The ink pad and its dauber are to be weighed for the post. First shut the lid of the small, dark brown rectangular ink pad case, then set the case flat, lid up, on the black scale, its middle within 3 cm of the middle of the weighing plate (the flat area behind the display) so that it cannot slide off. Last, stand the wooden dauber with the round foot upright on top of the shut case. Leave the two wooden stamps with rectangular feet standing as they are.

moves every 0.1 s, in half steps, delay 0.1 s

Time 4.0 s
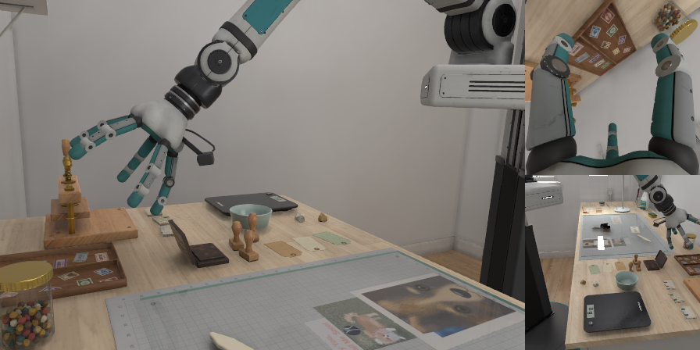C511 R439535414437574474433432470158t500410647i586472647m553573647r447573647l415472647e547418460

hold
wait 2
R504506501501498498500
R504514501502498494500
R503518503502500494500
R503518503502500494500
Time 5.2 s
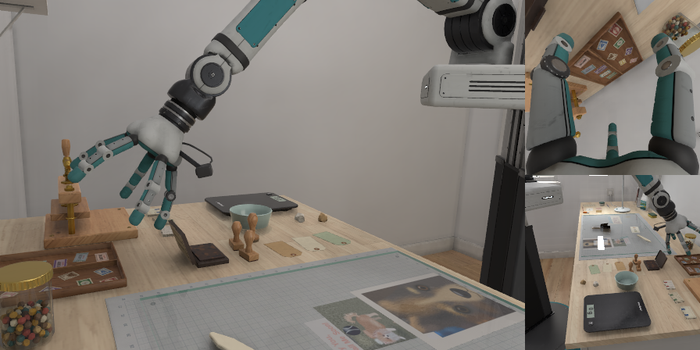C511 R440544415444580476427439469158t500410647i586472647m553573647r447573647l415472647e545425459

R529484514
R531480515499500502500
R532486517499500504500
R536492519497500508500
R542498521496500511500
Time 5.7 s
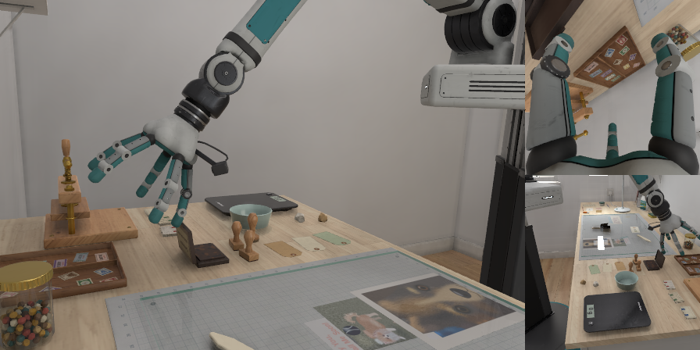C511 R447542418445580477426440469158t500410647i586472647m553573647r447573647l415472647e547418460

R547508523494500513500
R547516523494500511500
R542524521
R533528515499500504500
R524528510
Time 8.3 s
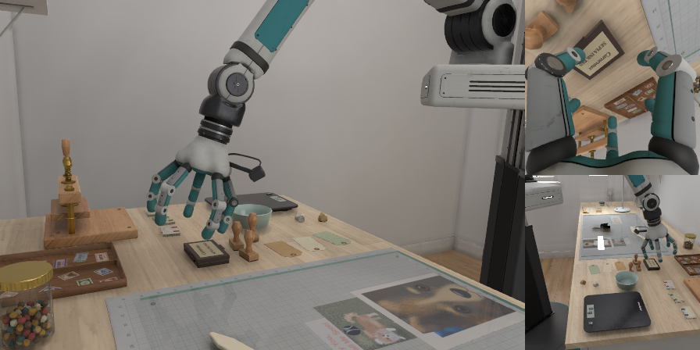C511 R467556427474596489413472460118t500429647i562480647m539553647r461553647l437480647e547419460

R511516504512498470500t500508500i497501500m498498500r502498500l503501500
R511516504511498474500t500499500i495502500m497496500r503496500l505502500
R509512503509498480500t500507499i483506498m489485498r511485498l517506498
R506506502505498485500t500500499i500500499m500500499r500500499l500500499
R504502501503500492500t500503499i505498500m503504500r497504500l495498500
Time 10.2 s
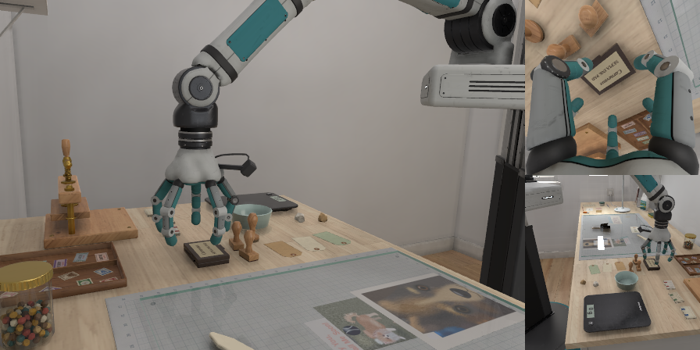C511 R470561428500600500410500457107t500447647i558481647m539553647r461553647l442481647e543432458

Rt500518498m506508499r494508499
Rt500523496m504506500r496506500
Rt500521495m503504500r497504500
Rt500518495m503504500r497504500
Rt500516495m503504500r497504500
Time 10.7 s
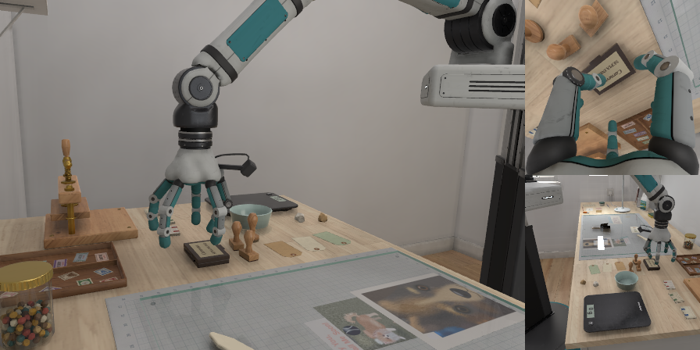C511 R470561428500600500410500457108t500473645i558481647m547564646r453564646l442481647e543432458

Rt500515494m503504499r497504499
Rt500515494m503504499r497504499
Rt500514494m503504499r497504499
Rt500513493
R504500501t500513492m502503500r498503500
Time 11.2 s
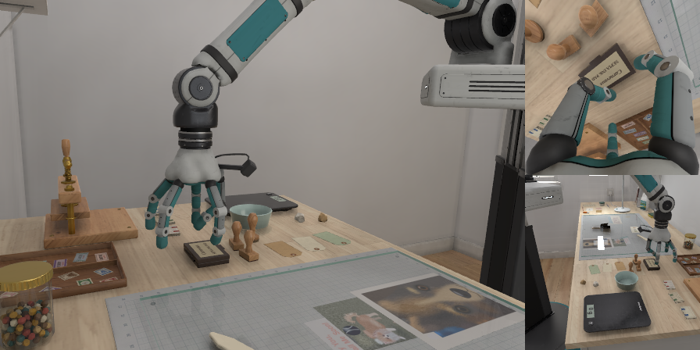C511 R470561428500600500410500457102t500497636i558481647m552571645r448571645l442481647e543432458

R506510500t500513492m502503500r498503500
R508522501500498500500t500512491m502503499r498503499
R506528502t500512491m503504499r497504499
R506528502t500511489m503504498r497504498
R506528502t500509491m503504498r497504498
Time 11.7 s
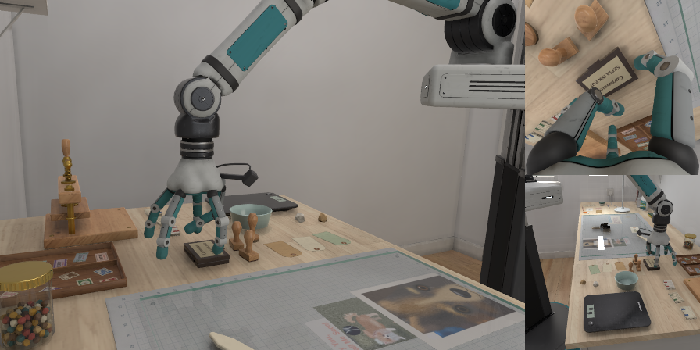C511 R471566428500600500410500456121t500518622i558481647m555576644r445576644l442481647e542435458

R504524501m502503499r498503499
R502520501
R502514501
hold
R502500501
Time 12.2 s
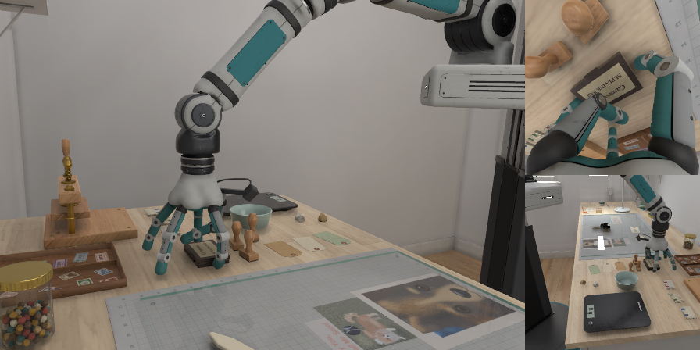C511 R471572428500600500410500456132t500524614i558481646m558580642r442580642l442481647e541440457

hold
hold
Rl510503500
Rl510503501
Rl508503501
Rl505502500
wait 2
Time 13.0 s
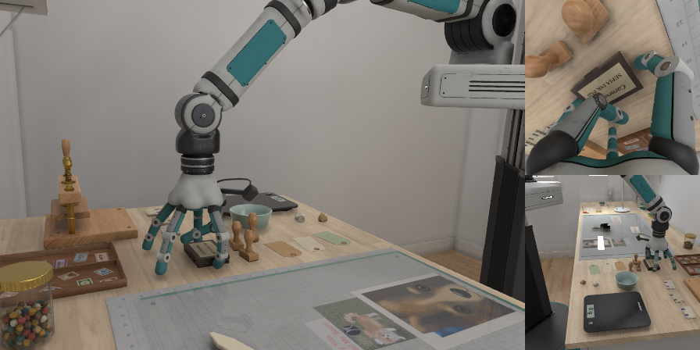C511 R471572428500600501410500456132t500524614i558481646m558580642r442580642l448483647e541440457

Rl502501500
Rl501500501
Ri501500501
Rl502501500
Ri500500499
Ri500500499
hold
hold
R502498501i500500501
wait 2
Rl503501500
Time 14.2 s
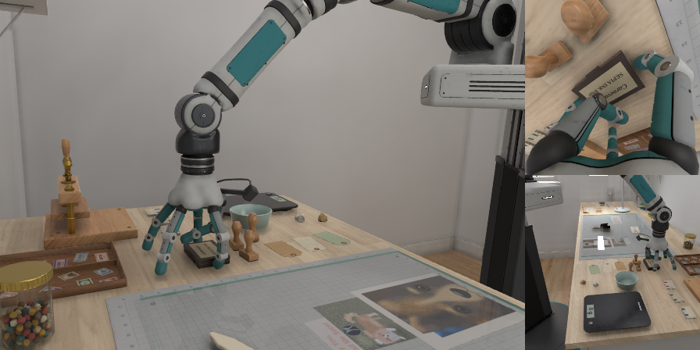C511 R471572428500600501410500456132t500524614i558481647m558580642r442580642l450484647e541440457

Ri489504500l508503501
hold
Ri492503501l505502501
Ri494500500
hold
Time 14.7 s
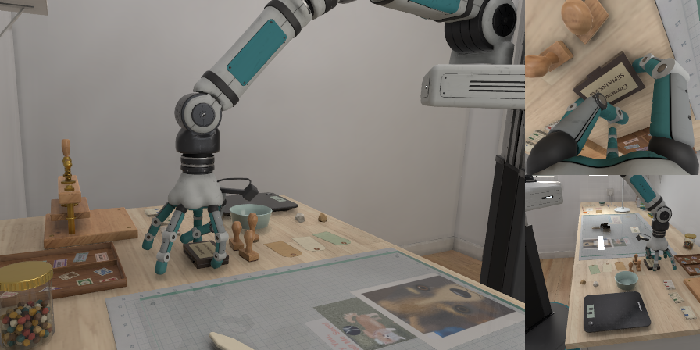C511 R471571428500600501410500457132t500524614i554483648m558580642r442580642l452485648e541440457

Ri494499500
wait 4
R504498501l504503500
hold
Rl504502500
Rl504501500
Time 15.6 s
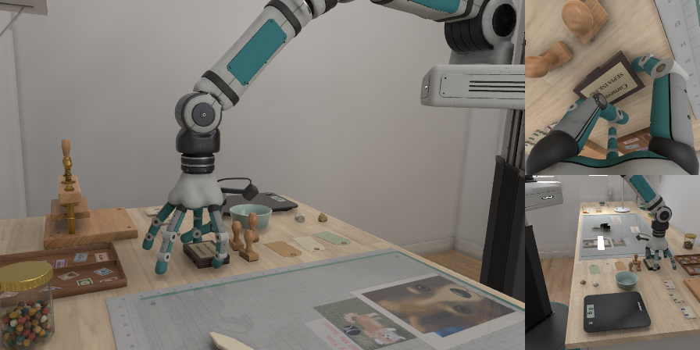C511 R471571428500600501410500457132t500524614i554482648m558580642r442580642l452486648e541440457

hold
hold
Ri489504499l513502498
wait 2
Ri488501499
R502498501
Rl512502498
hold
Rl512503498
hold
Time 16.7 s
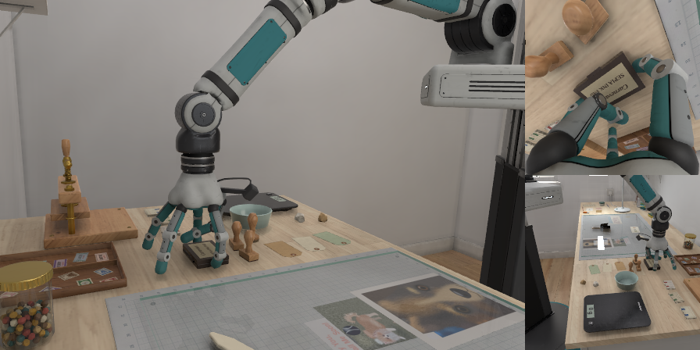C511 R471571428500600500410500457132t500524614i554484648m558580642r442580642l452486648e541440457

hold
R502488501
R502476501
R502472501
R502476501
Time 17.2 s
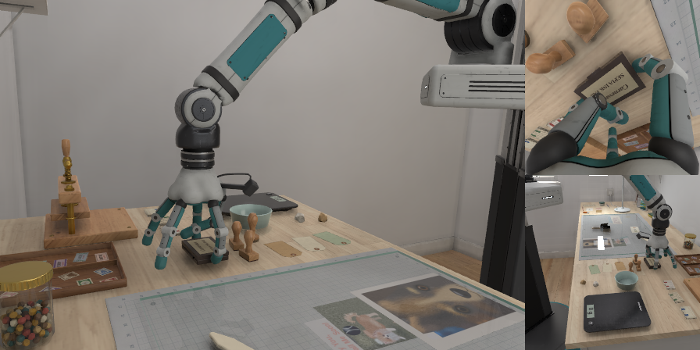C511 R471569428500600500410500456132t500524614i554484648m558580642r442580642l453488648e541438457

R502484501
hold
hold
hold
R503468510500502500500
R507440523500504500500
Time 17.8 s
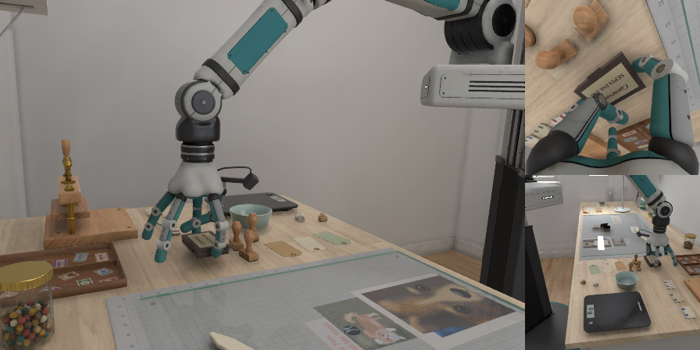C511 R471566428500600500410500456132t500524614i554484648m558580642r442580642l453488648e542435458

R509432554500508500500
R516446584500514500500
R517468603500518500500
R519486610501520498500
R521496613501522498500
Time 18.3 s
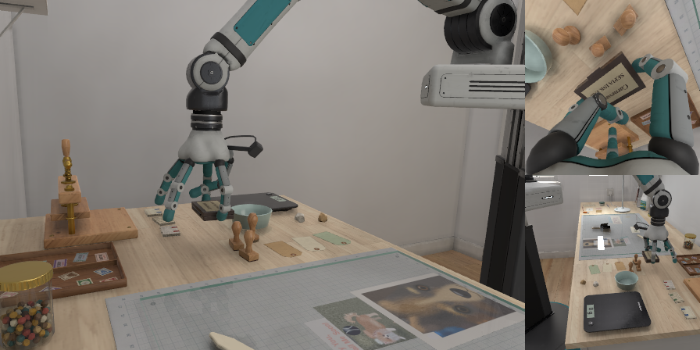C511 R473553445500600500406500466132t500524614i554484648m558580642r442580642l453488648e544420467

R521496611502522501500
R521498611502522501500
R521498613500524500500
R521498613500524500500
R521500613500524500500
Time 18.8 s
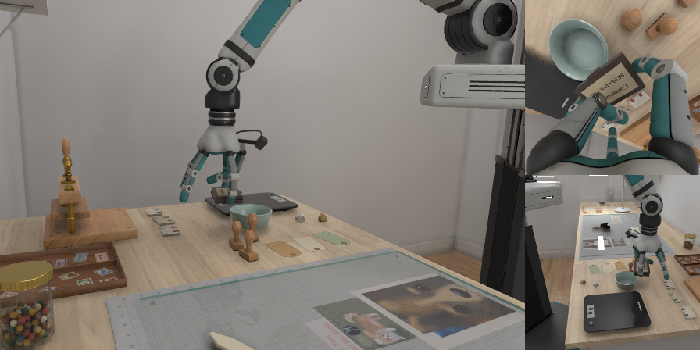C511 R478553475500600500401500486132t500524614i554484648m558580642r442580642l453488648e544413482

R521506611503524499500
R519516610503524499500
R519528606500522500500
R518536601500522500500
R517536586502520501500
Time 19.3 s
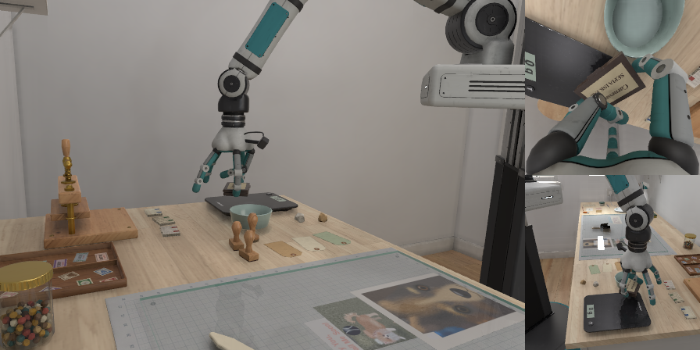C511 R482557505500600500400500508132t500524614i554484648m558580642r442580642l453488648e544413499

R513532568502516501500
R510528539
R505522516
R503512503
hold
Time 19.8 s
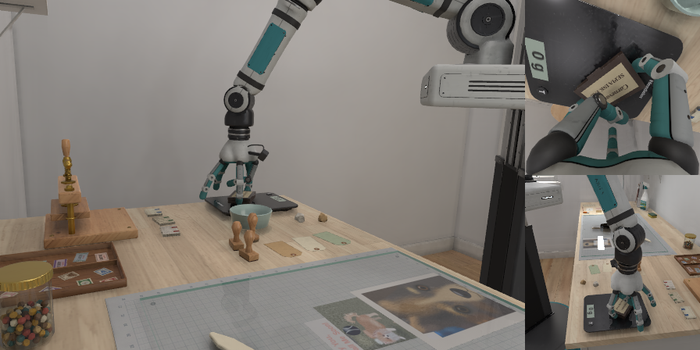C511 R485566520501600500402501519132t500524614i554484648m558580642r442580642l453488648e542420507

hold
R502498501
R502498501500502500500i511496500l489497500
Ri513496500l487496501
Ri513496499l487496500
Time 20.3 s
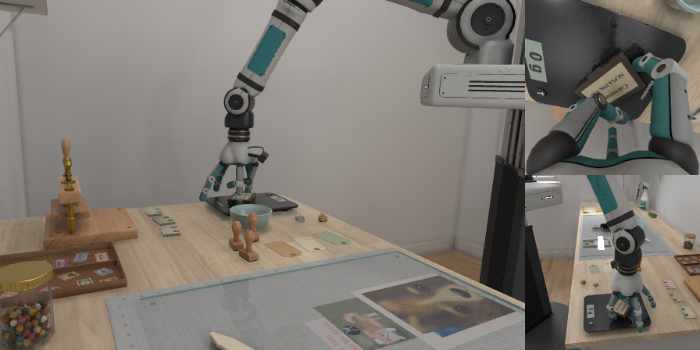C511 R485566520501600500402501520132t500524614i558482648m558580642r442580642l449487649e542420507

Ri510497499l492496499
Ri503499499l499497498
Ri499500499l502498498
hold
hold
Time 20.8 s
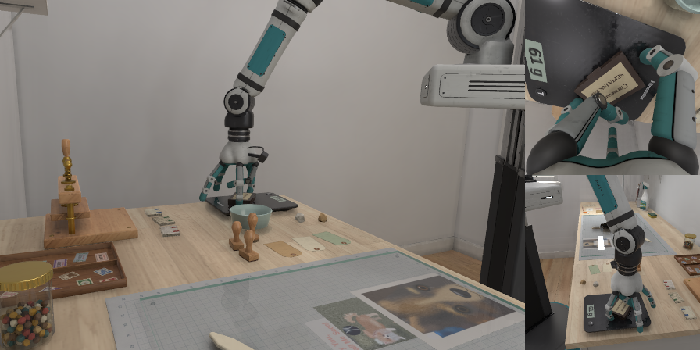C511 R485566520501600501402501520132t500524614i567479647m558580642r442580642l441482647e542420507

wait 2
R503460499499498502500
R504424495499496504500
R507422479494486506500
R513448462490474511500
R511472455487468514500
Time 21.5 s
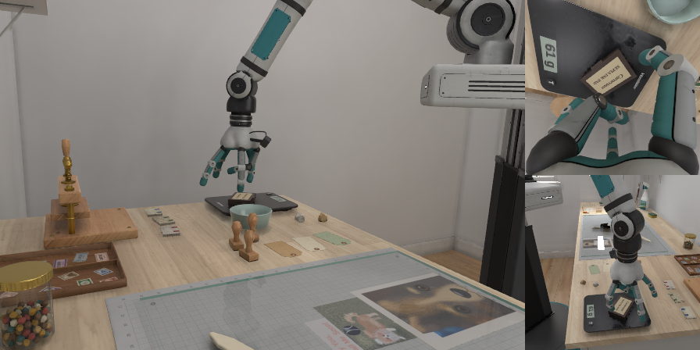C511 R486555517498600499401498515132t500524614i566479647m558580642r442580642l442482647e547410506

R512488453487466514500
R514496454488466515500
R513498456488466517500
R513498456488466517500
R513500456488466517500
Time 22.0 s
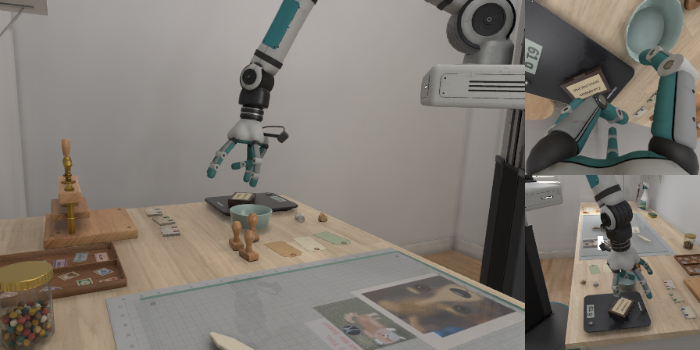C511 R488551504487598485402484485132t500524614i566479647m558580642r442580642l442482647e551404504

R511500455488466517500
R511498455488466517500
R513498456488466517500
R513500456490466518500
R513500456490466518500
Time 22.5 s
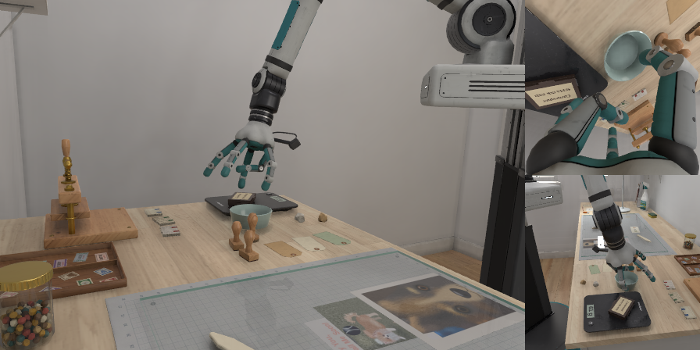C511 R491551491479593469415467459132t500524614i566479647m558580642r442580642l442482647e551403503

R510500457489466520500
R511500455489466520500
R512500453490466518500
R512498453490466518500
R512498453489468520500
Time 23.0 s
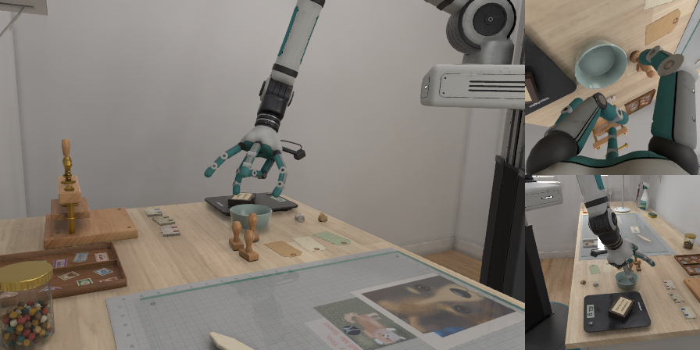C511 R493552478476586454438450439132t500524614i566479647m558580642r442580642l442482647e550405502

R512500451489468520500
R511500451489468520500
R510498453490468518500
R510498457490472516500
R510498465492478512500
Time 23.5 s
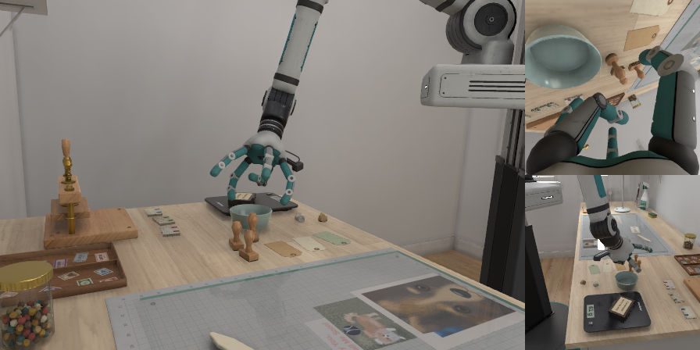C511 R496552463479576438471435430132t500524614i566479647m558580642r442580642l442482647e546410498

R506498477495484509500
R504498489
hold
hold
hold
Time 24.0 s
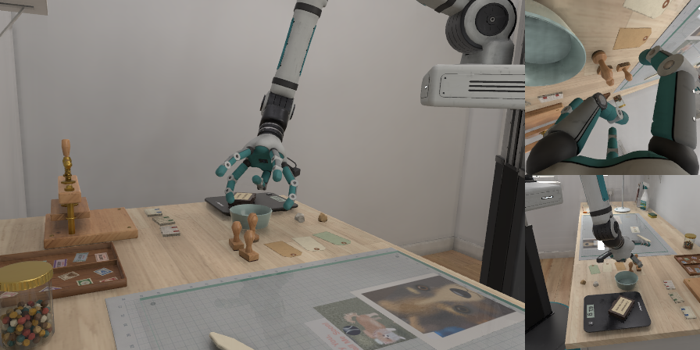C511 R497552459482573434481431430132t500524614i566479647m558580642r442580642l442482647e545411497

Ri487504500l511503500
hold
Ri487504500l510503500
Ri489503500l509503500
Ri490503500l509503500
R502498501499500502500i491503500l509503500
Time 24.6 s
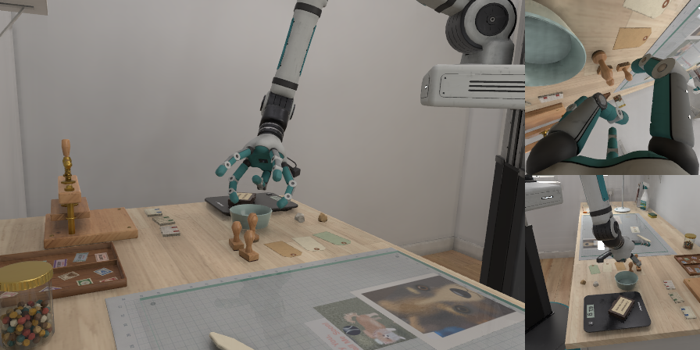C511 R497552459482573434481431430132t500524614i551484647m558580642r442580642l454485647e545411497

Ri491503500l509503500
Ri491502500l506502500
Ri492502500
Rt500500495
Rt500500497
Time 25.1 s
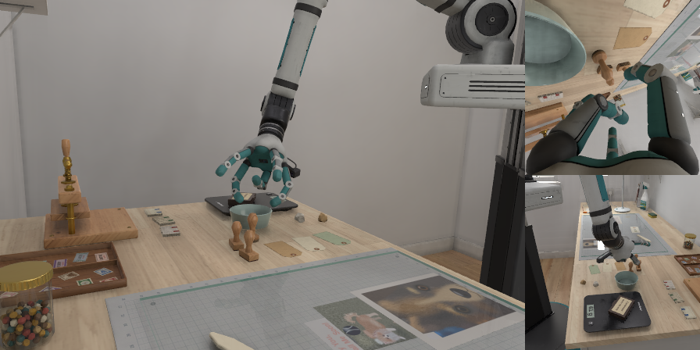C511 R497552459481572434481431430132t500525615i538488647m558580642r442580642l465489647e545411498

Rt500500498
R502500501t500500497
R502514494500498500500
R500530487501496498500
R497536484
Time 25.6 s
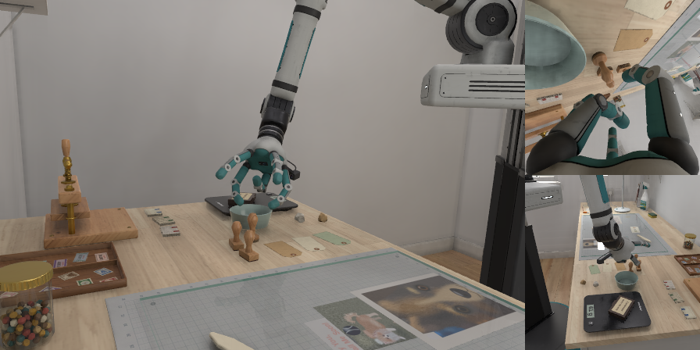C511 R497554458482573434482431430132t500525608i535488647m558580642r442580642l465489647e545412497

R499534485500498500500
R500526487500498500500
R499518491500498500500t500500498
R501510496
R503502499t500500498
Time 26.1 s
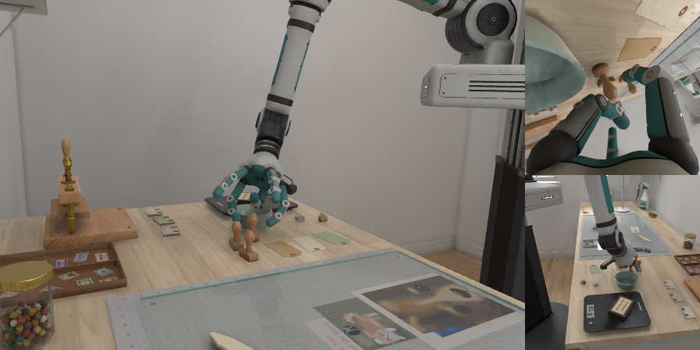C511 R496562454484573433483431429132t500525607i535488647m558580642r442580642l465489647e540420495

hold
Rt500500501
Ri494502500l506502501
Rt500500502i495502501
Rt500500502i495502501
Rt500500501i495502501l506502501
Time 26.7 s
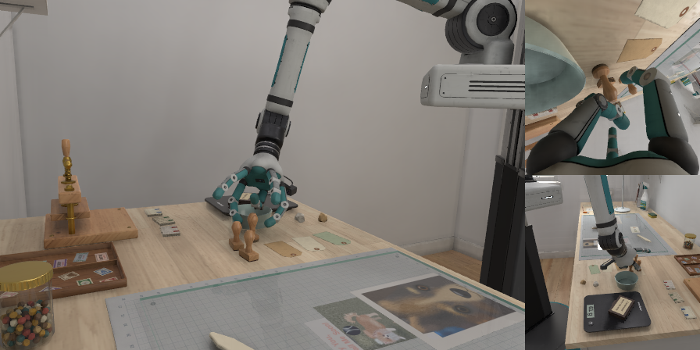C511 R496562454484573433483431429132t500525608i531490647m558580642r442580642l470490648e540420495

Rt500500498i494502501l506502501
Ri494502501l506502501
Ri494502500l506502500
Ri494502501l506502501
Ri494502500l506502500
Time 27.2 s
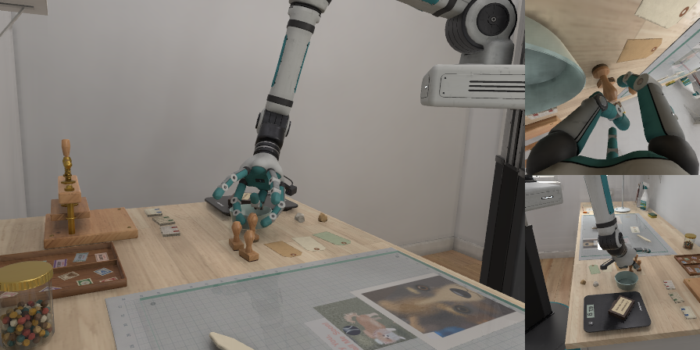C511 R496562454484573433483431429132t500525606i523493649m558580642r442580642l478493649e540420495

Rt500500501i494502500l507502499
Rt500500502i492503498l509503497
Ri491503498l509503497
Ri491503497l509503497
R502496501t500500498i490502496l510502496
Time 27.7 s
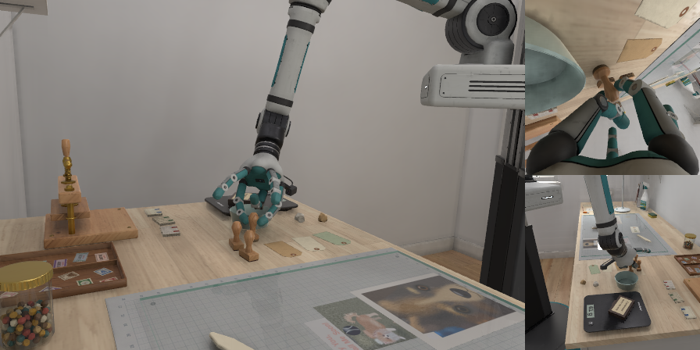C511 R496562454484573433483431429132t500525608i516496649m558580642r442580642l485496649e540420495

R502486501
R502476501
R504474501
R504478501t500500501
hold
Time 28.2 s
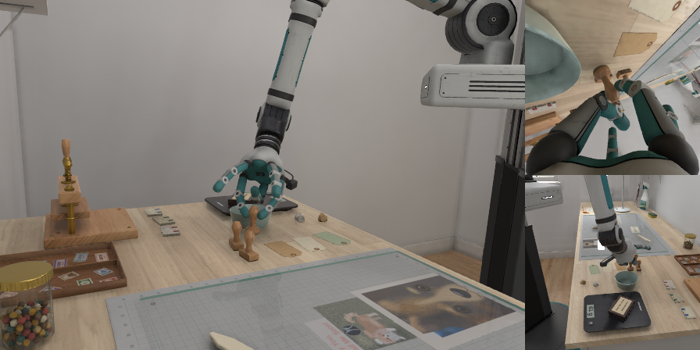C511 R497558454484573433482432429132t500525606i516496649m558580642r442580642l486497649e542417495

R499494502
hold
hold
R503472503
R503448510498502499500
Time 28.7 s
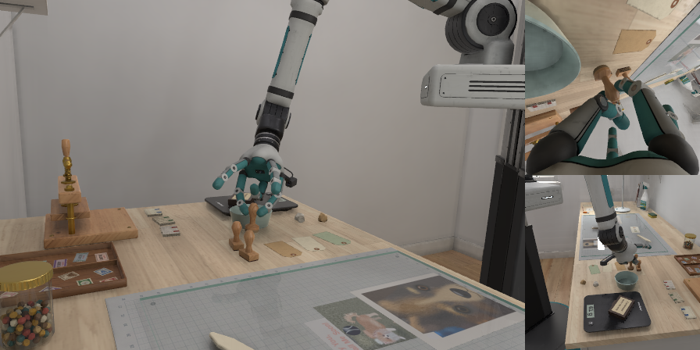C511 R496557454484573433482431429132t500525607i516496649m558580642r442580642l486497649e542416495

R500448542498508499500
R496464575500516500500
R493480595500522500500
R493492599499522502500
R493498601500522500500
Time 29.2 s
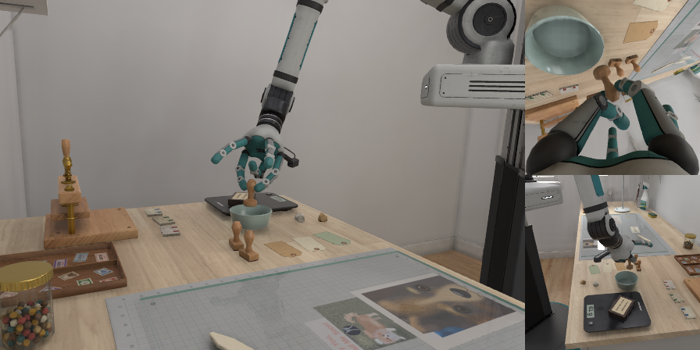C511 R494547471476572436473431433132t500525607i516497649m558580642r442580642l486497649e548407503

R493500601500522500500
R493500601500522500500
R493500599500522500500
R493500599502522501500
R492502597502522501500
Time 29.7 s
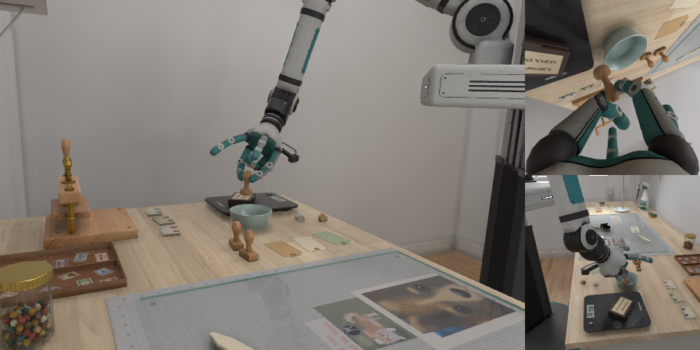C511 R491547498463572441461431440132t500525607i516497649m558580642r442580642l486497649e552408518

R494510587500520500500
R494520572500516500500
R498524548500510500500
R500524525
R501520509502502501500
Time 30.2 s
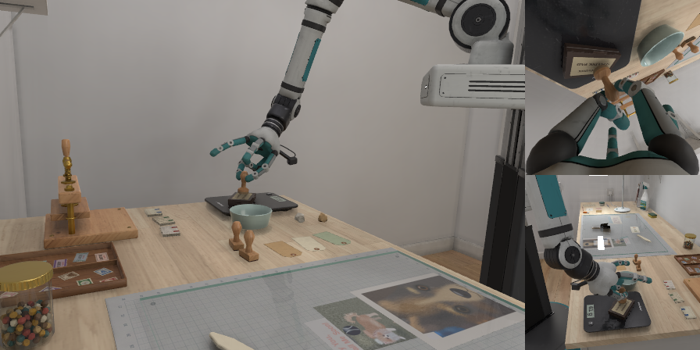C511 R489553517455572447452431446132t500525607i516497649m558580642r442580642l486497649e553414530

R499512502
R503506499
hold
Rt500500498
Rt500498499l503500499
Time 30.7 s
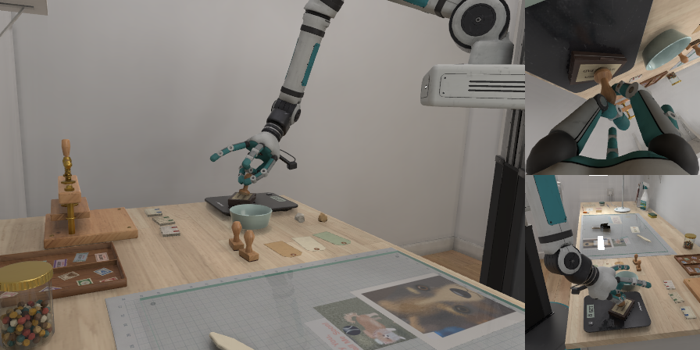C511 R489555517455572448452431446132t500525606i508497646m558580642r442580642l493498645e553416530

Rt500498499l503500499
Rt500500501
Rt500501500
R497498497
R494498492t500501500
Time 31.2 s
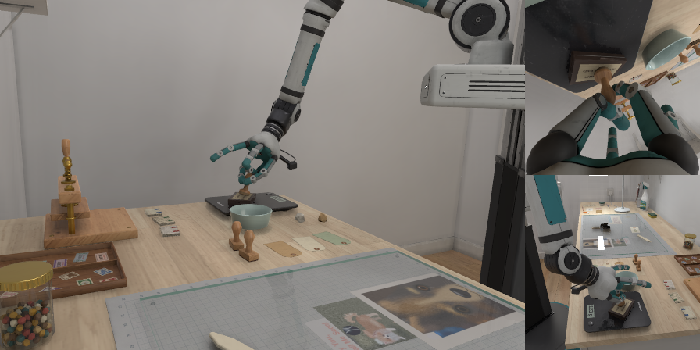C511 R488555517455572448452431446132t500525605i508497646m558580642r442580642l494498645e553416530

R493500489t500499498
R494500492t500497500
R494500492t500495503
R494498492t500498500
R496498494t500500498
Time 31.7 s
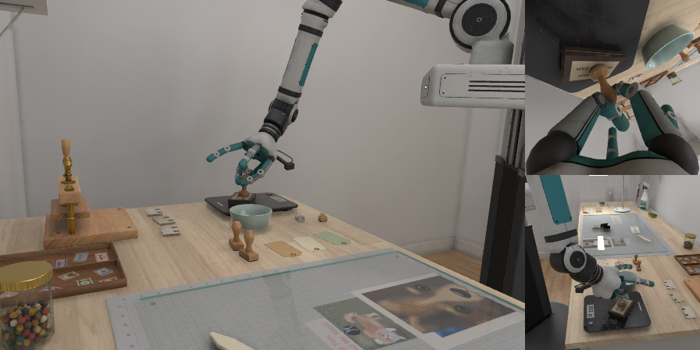C511 R487555515455572448452431446130t500522604i508497646m558580642r442580642l494498645e552416528

Rt500502496
R502498501t500503500
Rt500502504
Rt500504498i506498501l494499501
Rt500503497
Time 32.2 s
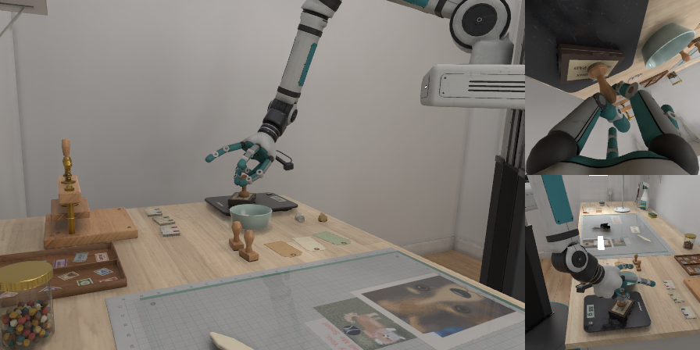C511 R486555514455572448452431446132t500525604i508497646m558580642r442580642l494498645e551416528

Rl494499501
Ri506498500l494498500
Rt500500498i506498500l494498500
Ri506498500l494498500
Ri506498500l494498500
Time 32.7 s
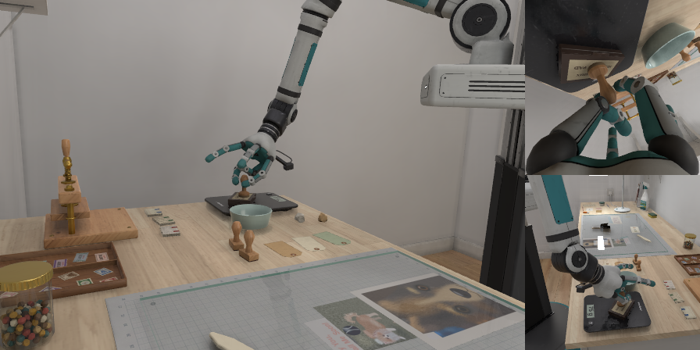C511 R486555514455572448452431446134t500528599i518494647m558580642r442580642l484495646e551416528

Ri506498500l494498500
Ri506498500l494498500
Rt500500501i506498500l494498500
Ri507498500l493497501
Ri507498500l492497501
